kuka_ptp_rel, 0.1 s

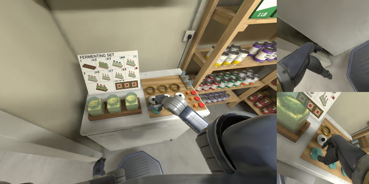R joints 94 39 -112 128 14 -78 39, 385 -222 916, 0 0 -100, 100 -8 0, 18, tips 15 24 124, 15 70 126, 6 44 74, -10 40 66, -21 39 59. L joints 87 -21 6 52 57 -50 -139, 171 236 521, 0 0 -100, -100 1 0, 96, tips 15 12 123, 21 -106 124, 4 -106 125, -13 -107 122, -28 -104 102. Torso joints 628. Base. Head -14 52. Camera 105 -19 1483, 60 -15 -78, -25 -97 0

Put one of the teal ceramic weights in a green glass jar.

R: PTP_REL {A1 -0.42, A2 1.31, A3 -1.83, A4 -0.96, A5 -0.97, A6 1.51, A7 2.31}
R: GRIP(18.6)
L: PTP_REL {A1 0.01, A2 0.06, A3 -0.01, A4 -0.13, A5 0.03, A6 0.04, A7 -0.07}
